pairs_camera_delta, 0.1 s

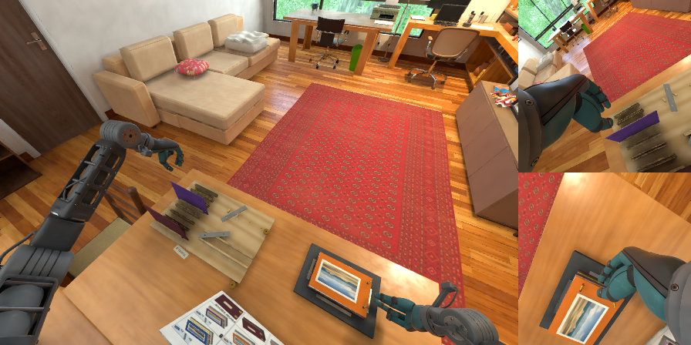R 391 411 637, -67 -4 74, 44 78 45, 12, tips 15 34 125, 23 61 126, 7 60 125, -10 40 66. L -320 -27 738, -1 71 71, -49 61 -62, 20, tips 15 -29 124, 24 -64 125, 6 -64 125, -10 -40 66. Base. Camera 817, 0 -66 -75

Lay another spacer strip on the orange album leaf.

R: position x=+11 y=-9 z=-18 rotation rx=-2.5 ry=+3.0 rz=-2.7 grip=+1 thumb thumb_x=+0 thumb_y=+0 thumb_z=+0 index index_x=+0 index_y=+1 index_z=+0 middle middle_x=+0 middle_y=+0 middle_z=+0 ring ring_x=+0 ring_y=+0 ring_z=-1 | L: position x=+0 y=+0 z=+0 grip=-1 thumb thumb_x=+0 thumb_y=+0 thumb_z=+0 index index_x=+0 index_y=+0 index_z=+0 middle middle_x=+0 middle_y=+0 middle_z=+0 ring ring_x=+0 ring_y=+0 ring_z=-1 | base forward=+0 left=+0 turn_left=+0.0
